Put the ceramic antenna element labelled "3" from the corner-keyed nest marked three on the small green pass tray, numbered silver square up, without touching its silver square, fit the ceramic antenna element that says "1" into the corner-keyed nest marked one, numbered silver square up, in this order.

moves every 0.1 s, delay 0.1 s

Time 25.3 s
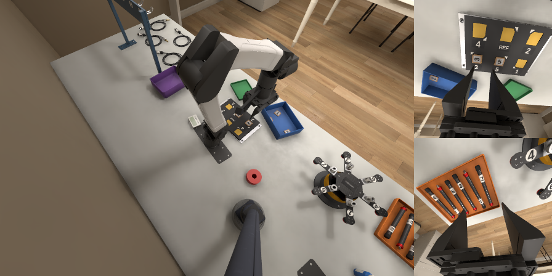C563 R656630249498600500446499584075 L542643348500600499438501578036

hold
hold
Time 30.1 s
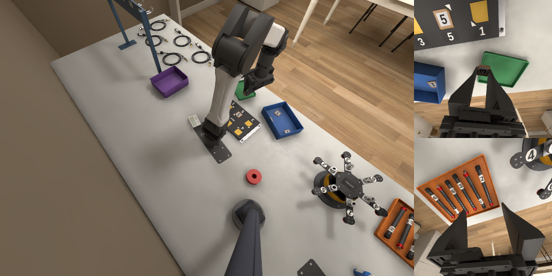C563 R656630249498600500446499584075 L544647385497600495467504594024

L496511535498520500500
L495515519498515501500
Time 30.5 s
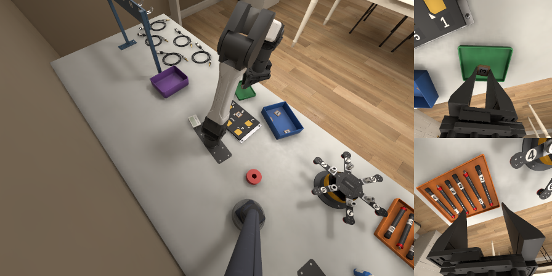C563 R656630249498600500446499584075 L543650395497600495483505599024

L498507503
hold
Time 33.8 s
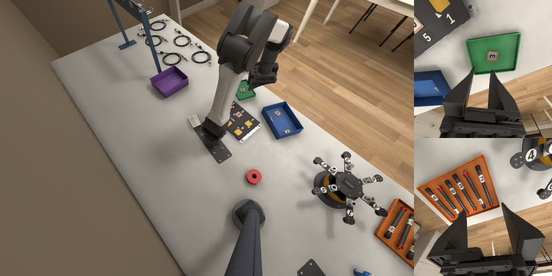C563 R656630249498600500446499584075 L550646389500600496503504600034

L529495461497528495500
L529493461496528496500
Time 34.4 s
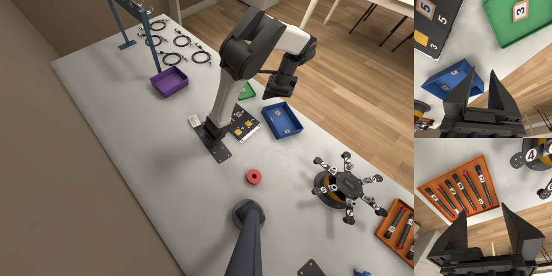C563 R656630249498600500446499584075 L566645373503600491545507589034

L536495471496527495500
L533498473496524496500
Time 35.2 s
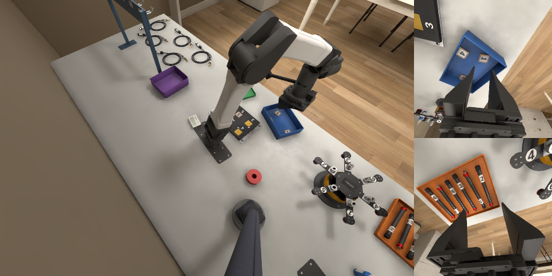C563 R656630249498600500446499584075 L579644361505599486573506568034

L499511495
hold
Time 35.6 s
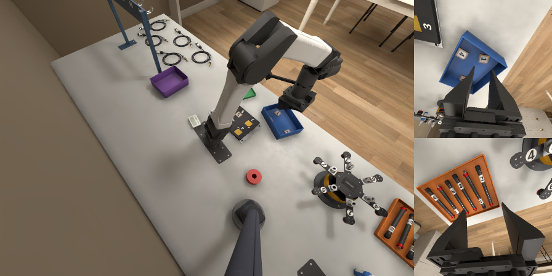C563 R656630249498600500446499584075 L579645361505599486574506567034

hold
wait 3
L503518499497500498496
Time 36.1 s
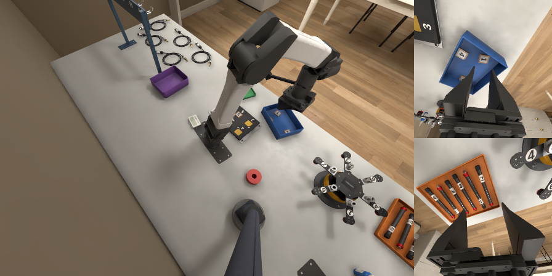C563 R656630249498600500446499584075 L579645361505599486574506567034

L506528501495499495500
L504534501
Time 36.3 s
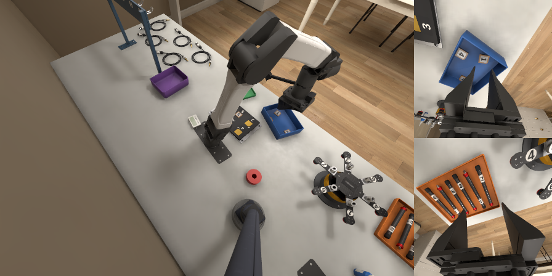C563 R656630249498600500446499584075 L579646361506599486574505567030

L502534501496499497500
L502528502
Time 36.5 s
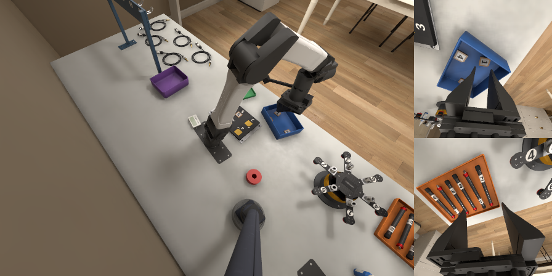C563 R656630249498600500446499584075 L578651361507598483573506568030

L502523501
L502518500499501499500
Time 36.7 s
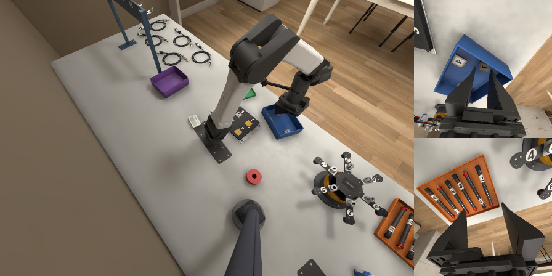C563 R656630249498600500446499584075 L578654361507598483573506568030

L500516500
L499513499498500501500
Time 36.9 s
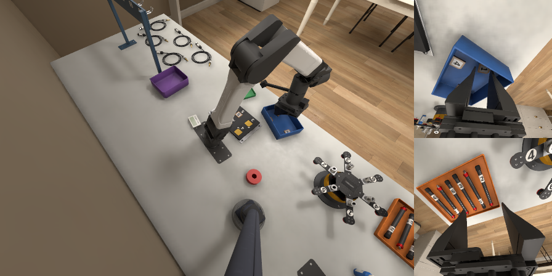C563 R656630249498600500446499584075 L579655361508598483573505568030

hold
L498509499498500501500
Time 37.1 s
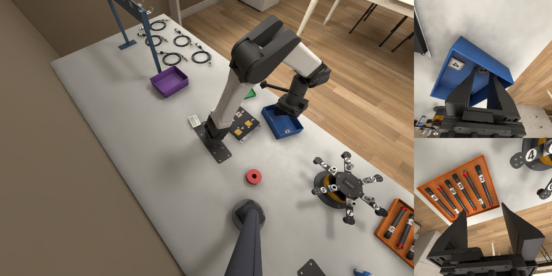C563 R656630249498600500446499584075 L579656361508598483573505568030

hold
hold
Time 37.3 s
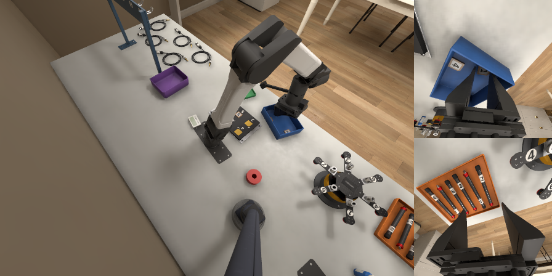C563 R656630249498600500446499584075 L579656361508598483573506568030

hold
L498507499
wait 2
L498505499499500501491
L498503500
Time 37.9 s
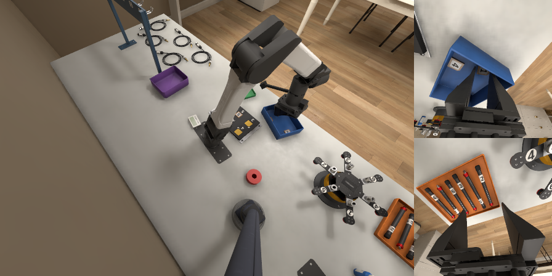C563 R656630249498600500446499584075 L579656361508598483573506568030

L498502500500500501500
L498502500500500501494
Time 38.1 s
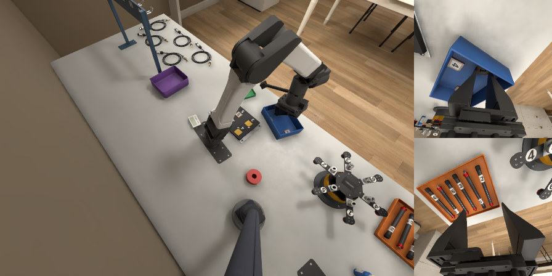C563 R656630249498600500446499584075 L579656361508598483573505568024

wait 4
L499492497500500500500
L500482494
L498473492
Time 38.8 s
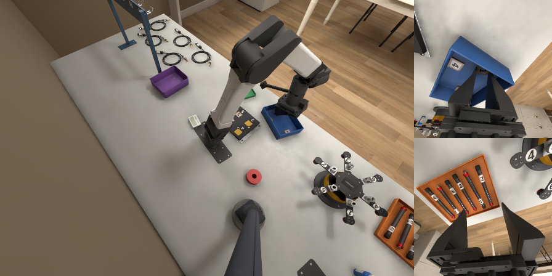C563 R656630249498600500446499584075 L579656361508598483573505568024

L495464493500500500500
L491453498502500499500
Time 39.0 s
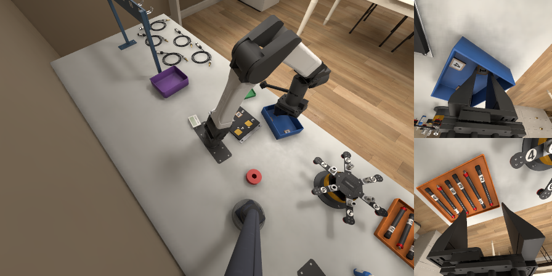C563 R656630249498600500446499584075 L578655360507598482573507568024

L481448505505500499500
L463460511507500499500
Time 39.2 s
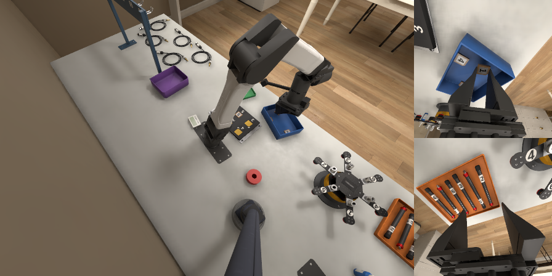C563 R656630249498600500446499584075 L578649360508598483573506568024

L444478516508501500500
L427494519508501502500
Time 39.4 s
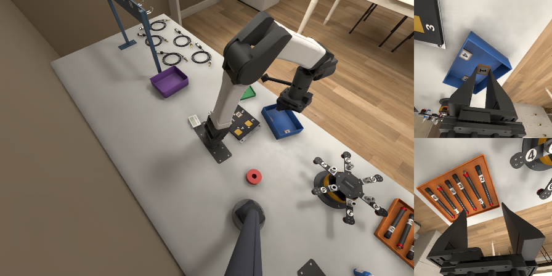C563 R656630249498600500446499584075 L576644360510598485573503568024

L416508518508502505500
L418511517507504505500
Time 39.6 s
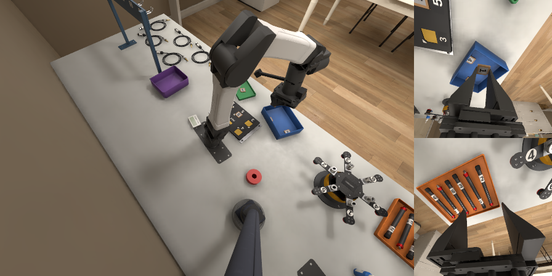C563 R656630249498600500446499584075 L567641363511599489572499569024

L422509517508505503500
L428507519508506501500
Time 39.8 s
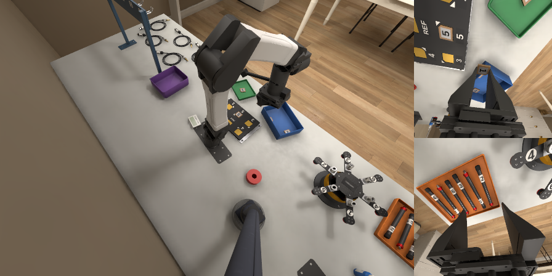C563 R656630249498600500446499584075 L554643365508599491571501570024

L434507518508507501500
L446508516507508501500
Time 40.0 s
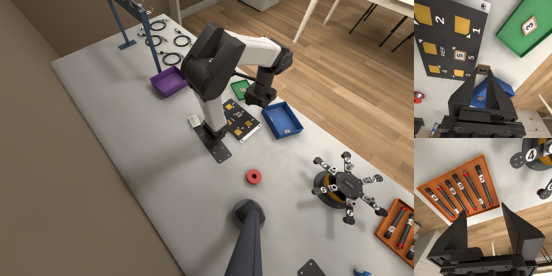C563 R656630249498600500446499584075 L539645368508600495571498571024

L458510512
L472513507503508502500
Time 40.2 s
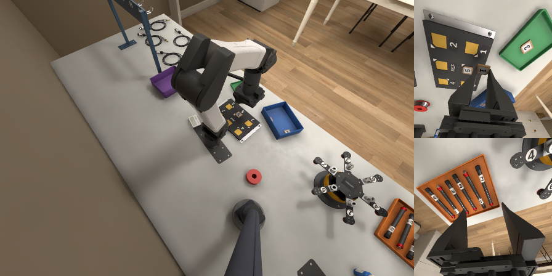C563 R656630249498600500446499584075 L533645369507600498571496571024

L483516503500507502500
L492514502
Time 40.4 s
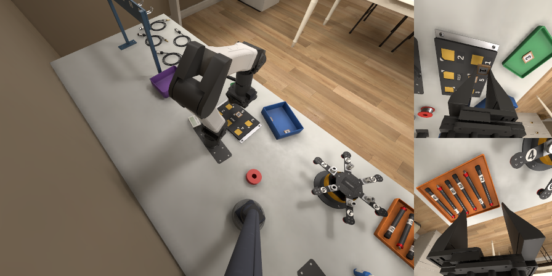C563 R656630249498600500446499584075 L527647370506600499572496569024

hold
hold
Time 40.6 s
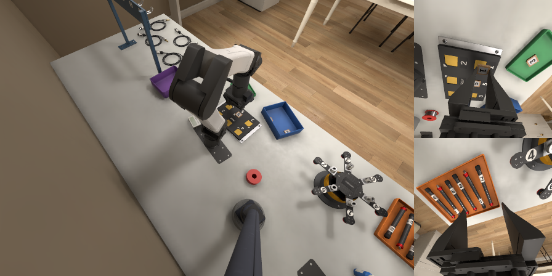C563 R656630249498600500446499584075 L525649370505600498574498567024

hold
hold
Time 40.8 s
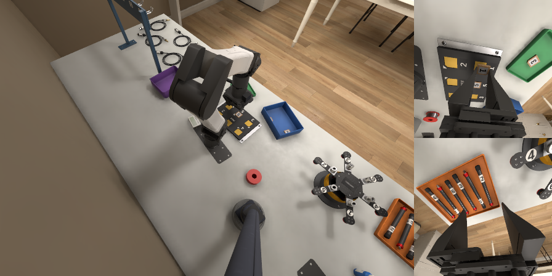C563 R656630249498600500446499584075 L525650370505600498575497566024

hold
hold
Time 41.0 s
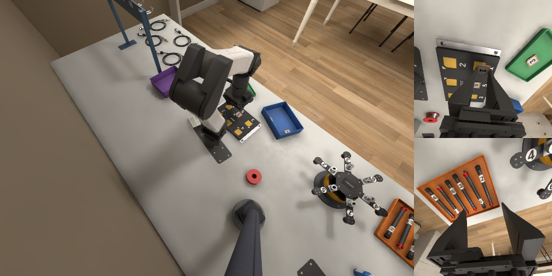C563 R656630249498600500446499584075 L526650371506600498575497566024

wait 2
L499509501
L500514501501501500500
L500517499
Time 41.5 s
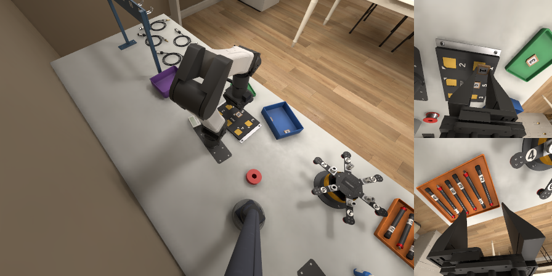C563 R656630249498600500446499584075 L526650371506600498575497566024

L500516497500500500500
L501511498501500500500
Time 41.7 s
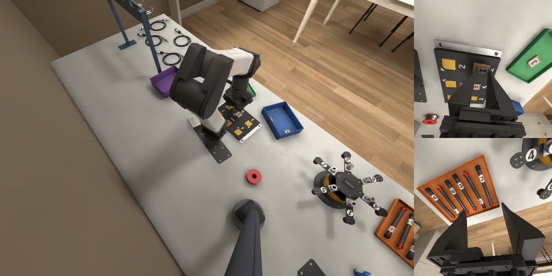C563 R656630249498600500446499584075 L525652371506600498576497565024

L501506498502499499500
L498504492502500500500
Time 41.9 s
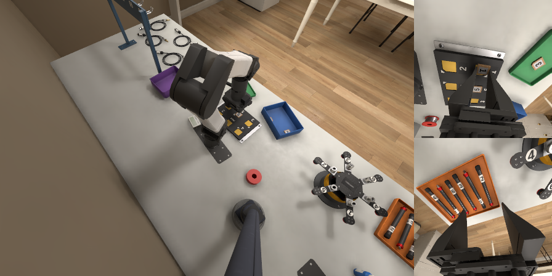C563 R656630249498600500446499584075 L525653370506600498576497565024

L494504484501500501500
L491505477499500502500
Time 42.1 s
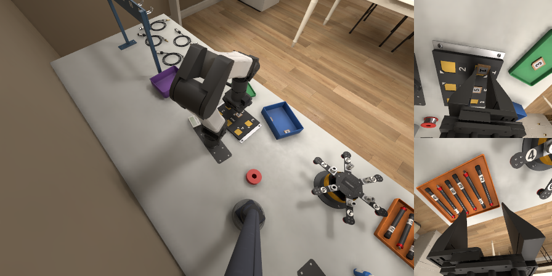C563 R656630249498600500446499584075 L526654370506600499576496565024

L490506475497499502500
L491506478491498502500
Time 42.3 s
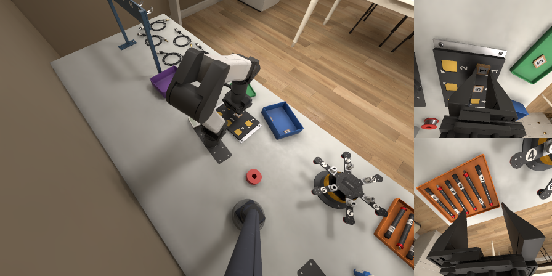C563 R656630249498600500446499584075 L526654368507600502576493564024

L493505480485498503500
L494504483481498504500
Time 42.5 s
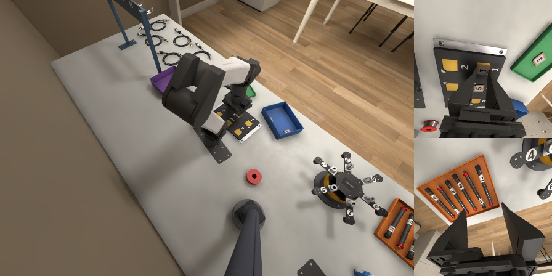C563 R656630249498600500446499584075 L525654368508600503576492564024

L496504486480499504500
L496504487483499503500
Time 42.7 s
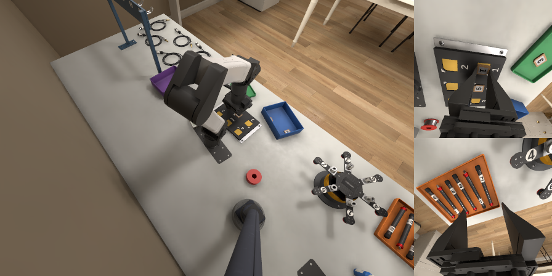C563 R656630249498600500446499584075 L525654368507600499575495565024

hold
hold
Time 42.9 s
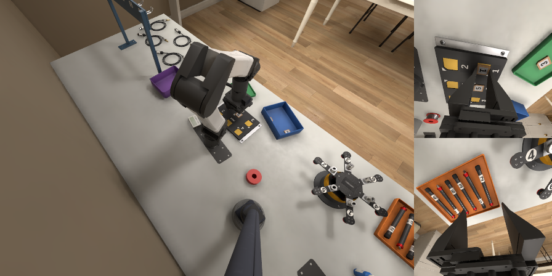C563 R656630249498600500446499584075 L525654368505600492575502566024

hold
hold
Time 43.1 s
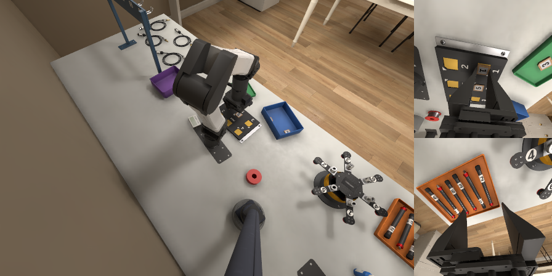C563 R656630249498600500446499584075 L525654368505599491575502566024

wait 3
L498502493496500501516
L499501498499500500500
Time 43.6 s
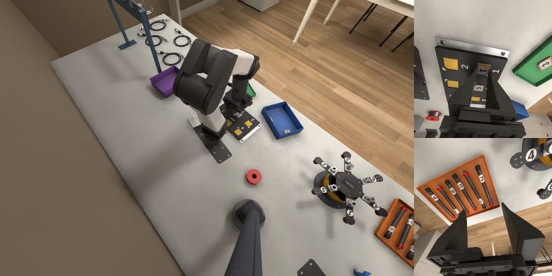C563 R656630249498600500446499584075 L526654368506599491575502566033

L499501498500500501500
L497501497
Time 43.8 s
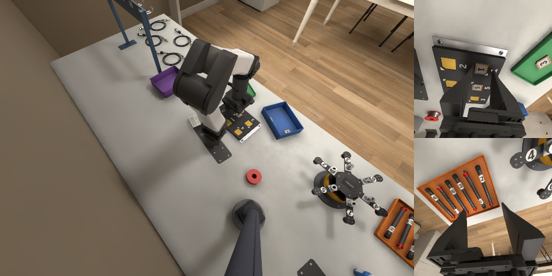C563 R656630249498600500446499584075 L526654369506599492576501565040

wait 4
L495485493498500502500
L494468491497500502500
L495449492
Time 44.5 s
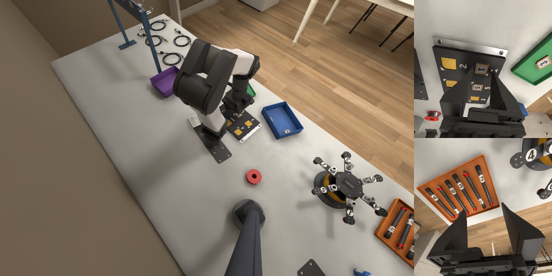C563 R656630249498600500446499584075 L526653368506599491576502565040

L498436498500500500500
L500443500501500499500
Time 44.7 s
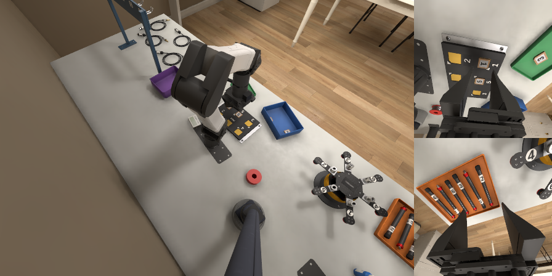C563 R656630249498600500446499584075 L526646368506599491576501565040

L499460499500500500500
L497478496
